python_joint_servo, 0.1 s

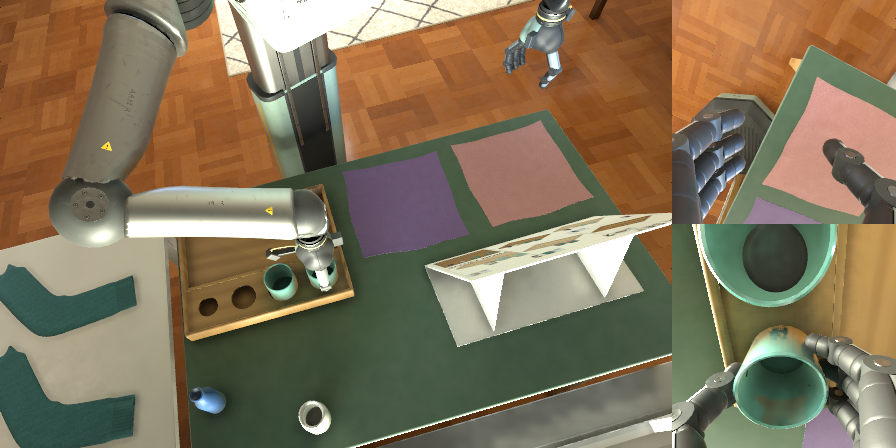R joints 67 52 -106 117 -65 -28 -9, 352 -239 62, -1 -1 -100, -94 34 1, 59, tips 0 -41 145, 23 26 147, 0 36 146, -23 28 147. L joints 96 100 -123 128 -68 -17 -65, 272 452 154, 1 0 -100, 100 0 1, 68, tips 0 44 145, 23 -42 146, 0 -42 146, -23 -42 146. Torso joints 834. Base. Camera 733 -363 933, -45 22 -87, 57 82 -9
right.servo_j([1.165, 0.903, -1.852, 2.037, -1.132, -0.482, -0.163])
right.gripper.move(0.059)
right.move_thumb(0.000, -0.041, 0.145)
right.move_index(0.023, 0.026, 0.147)
right.move_middle(0.000, 0.036, 0.146)
right.move_ring(-0.023, 0.028, 0.147)
left.servo_j([1.683, 1.739, -2.147, 2.227, -1.193, -0.298, -1.132])
left.gripper.move(0.068)
left.move_thumb(0.000, 0.044, 0.145)
left.move_index(0.023, -0.042, 0.146)
left.move_middle(0.000, -0.042, 0.146)
left.move_ring(-0.023, -0.042, 0.146)
torso.move(0.834)
base.move(0.000, 0.000, 0.000)

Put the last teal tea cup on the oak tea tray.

right.servo_j([1.164, 0.902, -1.852, 2.036, -1.131, -0.482, -0.162])
right.gripper.move(0.058)
right.move_thumb(0.000, -0.042, 0.145)
left.servo_j([1.684, 1.738, -2.146, 2.227, -1.195, -0.297, -1.130])
left.move_index(0.023, -0.042, 0.147)
left.move_middle(0.000, -0.042, 0.147)
left.move_ring(-0.023, -0.042, 0.147)
